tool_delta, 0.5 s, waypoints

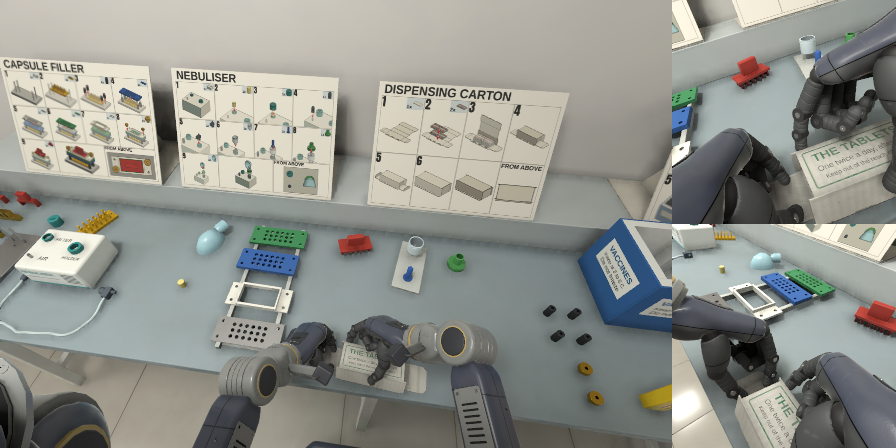R 51 666 218, -41 87 -28, -43 8 90, 51, tips 14 2 124, 15 93 125, 6 43 74, -10 40 66, -21 39 59. L -11 695 230, 40 91 -7, -19 0 -98, 12, tips 16 -28 124, 15 -66 126, 6 -44 74, -10 -40 66, -21 -39 60. Base. Camera 1512, 0 76 65, 100 0 0

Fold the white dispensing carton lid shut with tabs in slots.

R497499504490493495485t498502500i501495501m500500501r500500500l500500500 L497503512500500500503t494503500i500500500m500500500r500500500l500500499 B500500500
